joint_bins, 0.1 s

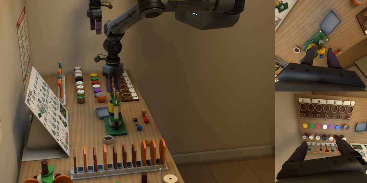R joints -13 120 -12 110 -55 18 117, 361 -534 344, 0 0 -100, 0 100 0, 94. L joints 92 -6 -123 81 -57 7 -67, 443 -50 182, 0 0 -100, -91 -42 0, 42. Torso joints 678. Base. Camera 1014 1463 868, -38 -83 -40, -91 41 1

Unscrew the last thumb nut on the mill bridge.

128 128 128 128 128 128 128 255 127 127 126 127 130 128 123 113 128 128 128 128
